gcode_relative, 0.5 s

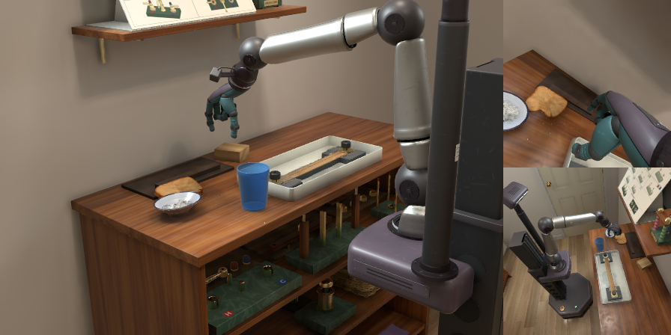R 575 105 172, 0 0 -100, 100 -6 0, 47, tips 15 4 124, 15 89 124, 6 44 74, -10 40 66, -21 39 59. Base. Camera -575 1205 642, 65 -68 -34, -73 -68 -3

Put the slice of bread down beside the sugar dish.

M2
